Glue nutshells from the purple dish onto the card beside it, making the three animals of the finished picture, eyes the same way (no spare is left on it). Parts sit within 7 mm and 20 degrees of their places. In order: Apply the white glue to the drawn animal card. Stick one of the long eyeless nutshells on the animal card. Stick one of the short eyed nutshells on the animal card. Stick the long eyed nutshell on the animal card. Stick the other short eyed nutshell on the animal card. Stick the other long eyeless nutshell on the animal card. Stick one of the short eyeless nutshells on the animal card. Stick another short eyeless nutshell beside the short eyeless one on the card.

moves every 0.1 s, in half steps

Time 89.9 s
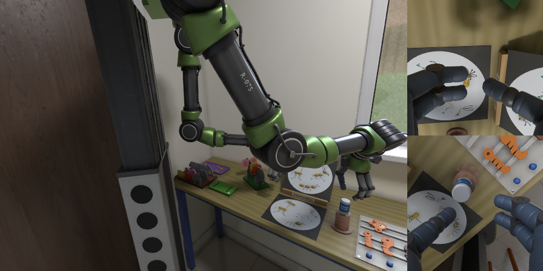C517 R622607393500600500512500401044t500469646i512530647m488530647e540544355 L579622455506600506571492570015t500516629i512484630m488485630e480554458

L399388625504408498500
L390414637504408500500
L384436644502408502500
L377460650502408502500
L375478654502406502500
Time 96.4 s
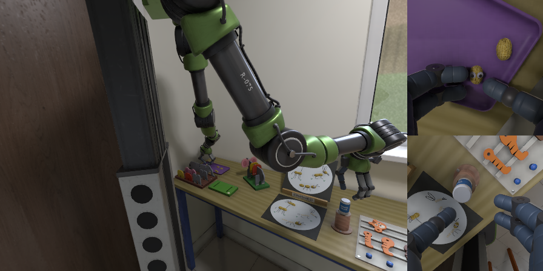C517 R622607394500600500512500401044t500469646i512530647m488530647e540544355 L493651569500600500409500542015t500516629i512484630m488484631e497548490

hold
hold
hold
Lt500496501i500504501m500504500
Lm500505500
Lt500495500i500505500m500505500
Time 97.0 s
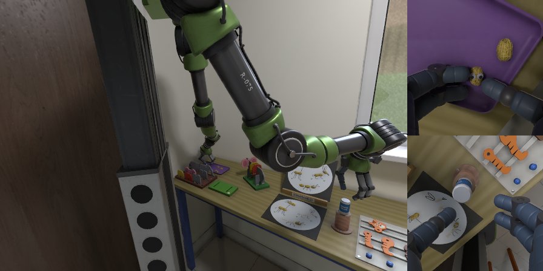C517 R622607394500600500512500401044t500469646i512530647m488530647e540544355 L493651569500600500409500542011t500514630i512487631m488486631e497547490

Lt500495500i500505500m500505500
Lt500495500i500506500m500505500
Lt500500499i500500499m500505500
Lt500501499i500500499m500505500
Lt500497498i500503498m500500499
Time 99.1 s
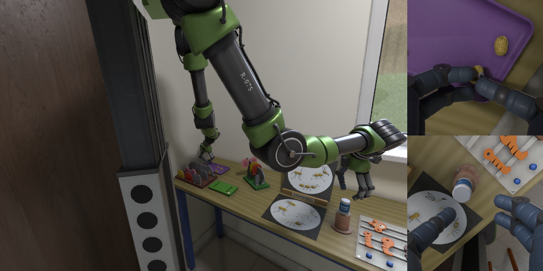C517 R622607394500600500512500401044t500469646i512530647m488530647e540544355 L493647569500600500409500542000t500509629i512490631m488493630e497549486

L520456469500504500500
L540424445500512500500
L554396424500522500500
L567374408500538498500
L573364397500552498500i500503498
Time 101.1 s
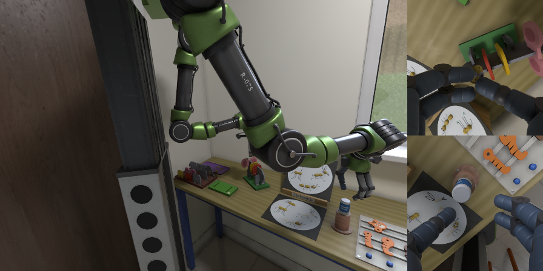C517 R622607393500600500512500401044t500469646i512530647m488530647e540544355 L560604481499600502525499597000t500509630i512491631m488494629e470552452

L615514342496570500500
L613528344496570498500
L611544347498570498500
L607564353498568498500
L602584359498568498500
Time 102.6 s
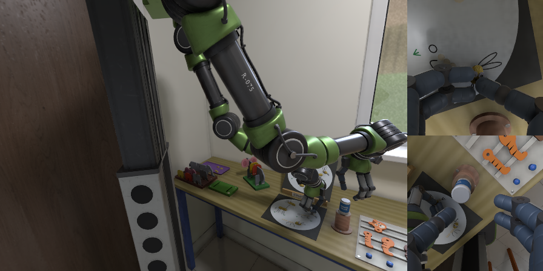C517 R622607393500600500512500401044t500469646i512530647m488530647e540544355 L606649419500600501594500533000t500509630i512491631m488494629e520549443

L498506498i500502500m500499501
hold
hold
Lt500498498
L500500500
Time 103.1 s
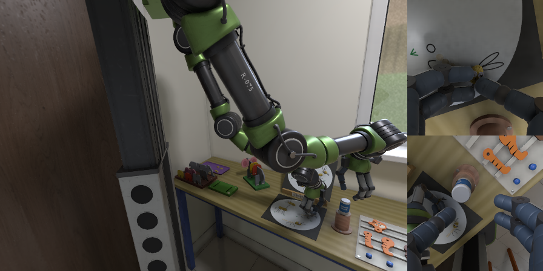C517 R622607393500600500512500401044t500469646i512530647m488530647e540544355 L606650419500600500594500533000t500509630i512490631m488493630e521549442

L498506500500498500500
L498510502500496500500
hold
L498506502
hold
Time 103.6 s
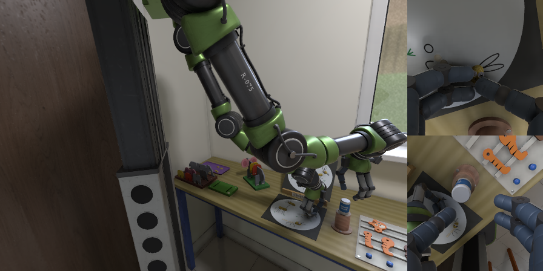C517 R622607393500600500512500401044t500469646i512530647m488530647e540544355 L606651419500600500594500535000t500509629i512490632m488493630e523548442

hold
hold
Li500504498m500501499
Li500503499m500501500
Lt500499500i500501500m500501500
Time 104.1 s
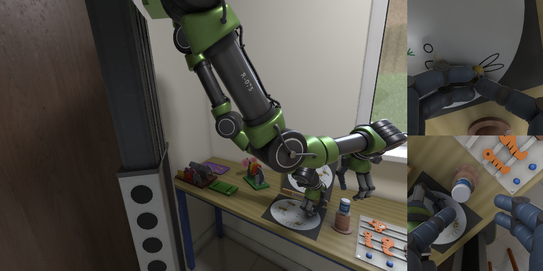C517 R622607393500600500512500401044t500469646i512530647m488530647e540544355 L606651419500600500594500535000t500509629i512490631m488494630e523548442

L496500500t500501500i500499500m500499500
Lt500503500i500498500m500497500
Lt500504500i500496500m500495500
Lt500505500i500495500m500494500
Lt500506501i500495500m500493501
L498494502i500497500
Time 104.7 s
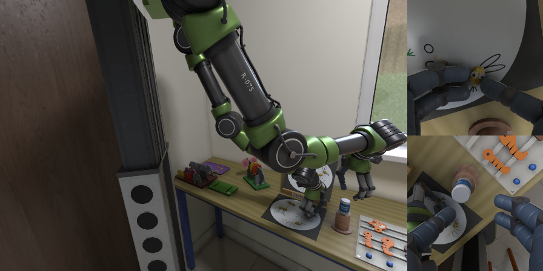C517 R622607393500600500512500401044t500469646i512530647m488530647e540544355 L606651419500600500594500535012t500515629i512485631m488487630e523548442

L498490502m500496501
L498482502500500496500
L496468506503498492500i500500499
L485438517503494492500
L472404532502486494500
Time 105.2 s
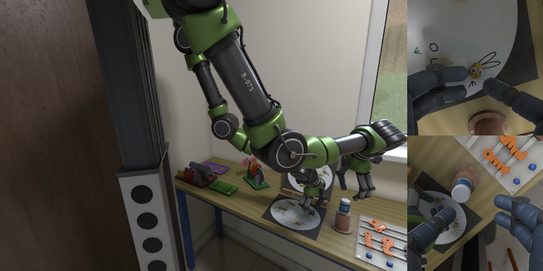C517 R622607393500600500512500401044t500469646i512530647m488530647e540544355 L605646420503600501593497536015t500517629i512484630m488484631e518550443

L454374551500468498500
L443352566500448500500
L435342576500428502500
L430340581500412502500
L423348591500404502500
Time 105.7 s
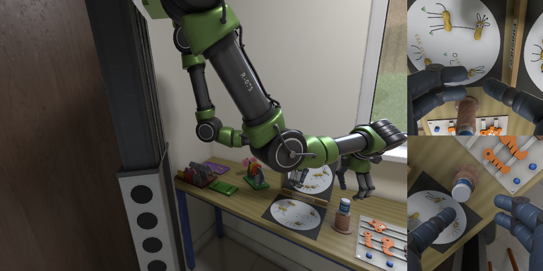C517 R622607393500600500512500401044t500469646i512530647m488530647e540544355 L595618433503600502573496569015t500517629i512484630m488484631e501554451

L417360600502398502500
L404380614502396502500
L393404625502396502500
L384432636502396502500
L380456644500396502500
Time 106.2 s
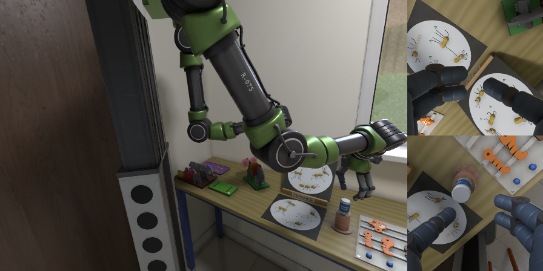C517 R622607393500600500512500401044t500469646i512530647m488530647e540544355 L577599455501600503515497599015t500517629i512484630m488484631e491554455

L377476648502396498500
L375488650502396494500
L373496649505396488500
L371498649507396482500
L371500649509396483500
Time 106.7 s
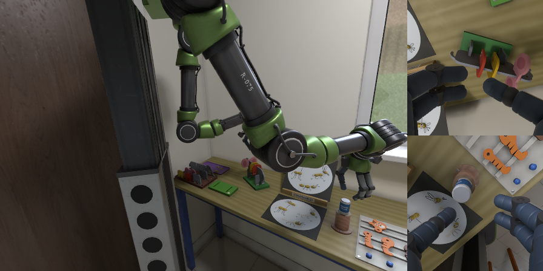C517 R622607393500600500512500401044t500469646i512530647m488530647e540544355 L554596483505600505450498587015t500517629i512484630m488484631e476553453

L371502649509396485500
L375512648507394490500
L377526646504396496500
L382552642502396498500
L388576636500396498500
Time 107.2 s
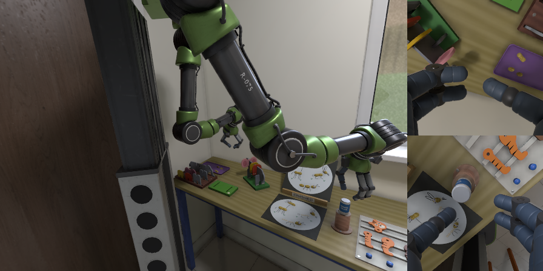C517 R622607393500600500512500401044t500469646i512530647m488530647e540544355 L532601511506599511407501537015t500517629i512484630m488484631e477552444

L395604625496396500500
L406626614492396501500
L415644602482396505500
L423654593475400506500
L428654585477414506500
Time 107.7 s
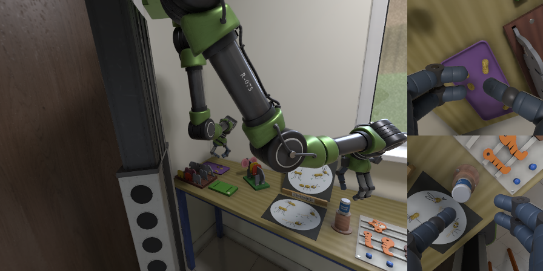C517 R622607393500600500512500401044t500469646i512530647m488530647e540544355 L516626531499600503404499472015t500517629i512484630m488484631e493554456

L435646576486434503500
L444622560494456502500
L457592543
L472556524
L485528509502496500500
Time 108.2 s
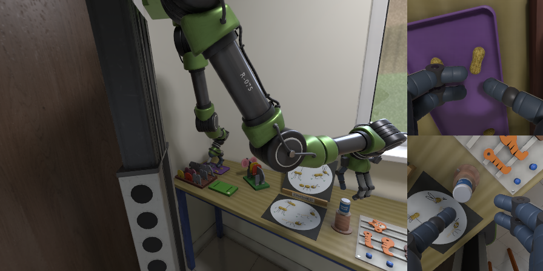C517 R622607394500600500512500401044t500469646i512530647m488530647e540544355 L507646542497600498414497450015t500517629i512484630m488484631e499551478

hold
hold
hold
hold
L500508502502498498500
L500516502504496494500
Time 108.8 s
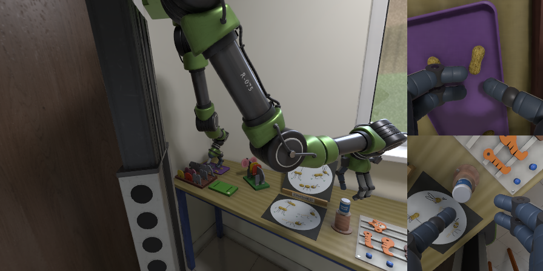C517 R622607394500600500512500401044t500469646i512530647m488530647e540544355 L507647542497600498414497449015t500517629i512484630m488484631e500551479

L500522502
L498522500
L498518500
L498512498
L498506498
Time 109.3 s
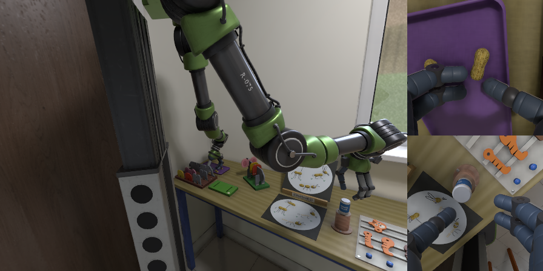C517 R622607394500600500512500401044t500469646i512530647m488530647e540544355 L507651542500600500415500448015t500517629i512484630m488484631e500550481

hold
L498500498
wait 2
Lt500496500i500504500m500504500
Lt500495500i500505500m500505500
Lt500495500m500505500
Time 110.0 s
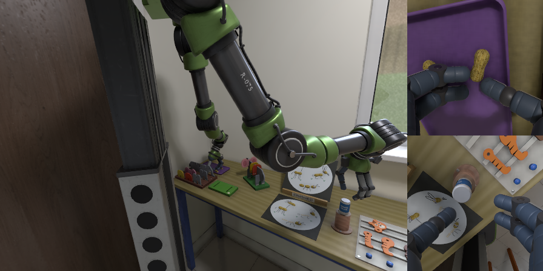C517 R622607394500600500512500401044t500469646i512530647m488530647e540544355 L507652542500600500415500448009t500513629i512487630m488488631e500550481

Lt500495500i500505500m500505500
Lt500495500i500505500m500505500
Lt500495500i500505500m500505500
Lt500501500i500499500m500505500
Lt500498498i500502498m500500499
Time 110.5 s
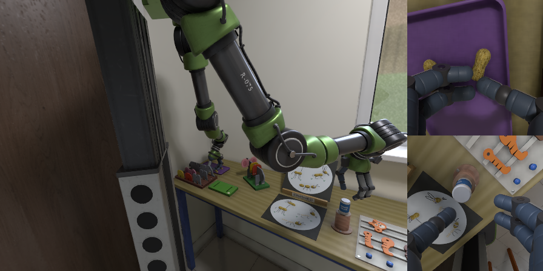C517 R622607393500600500512500401044t500469646i512530647m488530647e540544355 L507651542500600500415500448002t500511630i512489631m488494631e500550481

Lt500496497i500503498m500500499
Lt500496498
Li500504498m500501499
L498492498
L498486498i500505498
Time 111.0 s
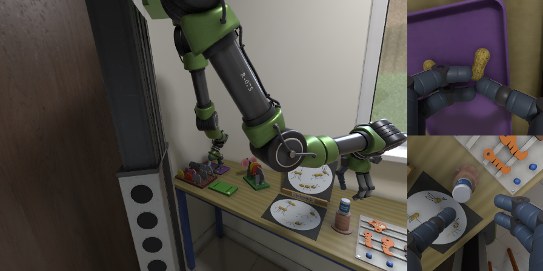C517 R622607394500600500512500401044t500469646i512530647m488530647e540544355 L507651542500600500415500448001t500510630i512489631m488494629e500550481

L498476498
L498470498
L498474498t500498499
Lt500498499
Lm500501500
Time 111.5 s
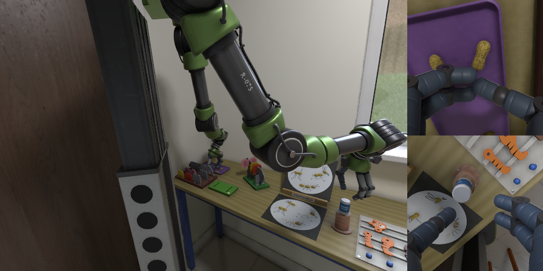C517 R622607393500600500512500401044t500469646i512530647m488530647e540544355 L507647542500600500415500448000t500506628i512493629m488494629e499551478

hold
Lt500499500i500501500
L498498496500502500500
L501500490500506500500t500503501i500497501m500497501
L503500486500510500500t500508501i500493501m500492501
Lt500511501i500491501m500490501
Lt500509501
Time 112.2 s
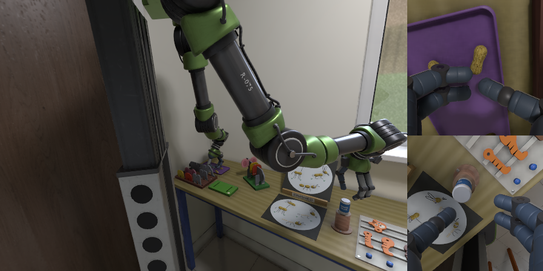C517 R622607394500600500512500401044t500469646i512530647m488530647e540544355 L507647541500600500413500451009t500514629i512487630m488488630e499552477

hold
Li500498500
Lm500499500
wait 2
L498506498500500498500
L498512498
L498518498
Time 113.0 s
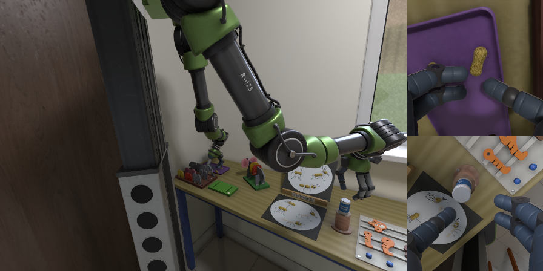C517 R622607394500600500512500401044t500469646i512530647m488530647e540544355 L507648541500600500412500452015t500517629i512484630m488484631e499552477

L500520498
L500518498
L500516498
hold
L498504498
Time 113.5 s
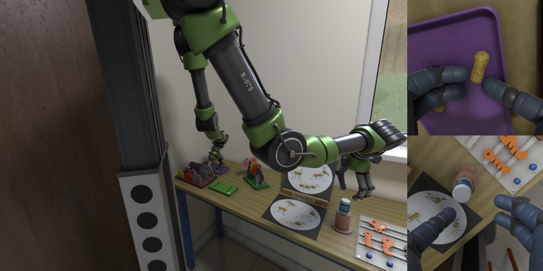C517 R622607394500600500512500401044t500469646i512530647m488530647e540544355 L508652541500600500412500452015t500517629i512484630m488484631e500551479

hold
hold
hold
L498498498
L498496498t500501501
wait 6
L498498498
hold
hold
Lt500495500i500505500m500505500
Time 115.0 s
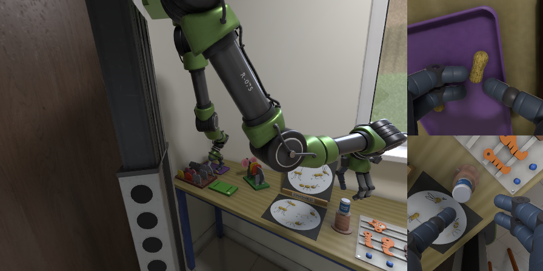C517 R622607394500600500512500401044t500469646i512530647m488530647e540544355 L507652541500600500412500452016t500517630i512484630m488484631e499551479

hold
Lt500495500m500505500
Lt500495500i500505500m500505500
Lt500495500i500505500m500505500
Lt500497500i500502500m500505500
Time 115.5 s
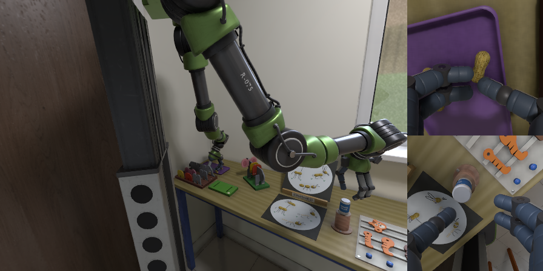C517 R622607394500600500512500401044t500469646i512530647m488530647e540544355 L507651541500600500412500452003t500511630i512490631m488492631e499551479

L498498498t500499499m500502500
Lt500497497i500503498m500500499
Lt500496497m500500499
hold
Li500505498
hold
L498496498t500497499
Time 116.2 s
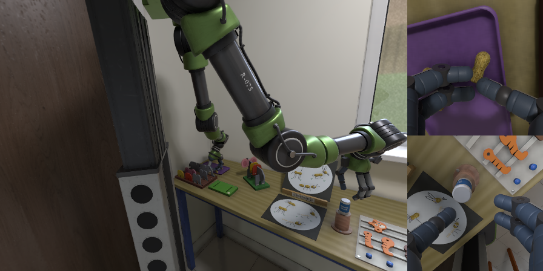C517 R622607394500600500512500401044t500469646i512530647m488530647e540544355 L507651541500600500412500452002t500510629i512489631m488493630e499551479

L498488498
L498480498
L498470498
L498472498
hold
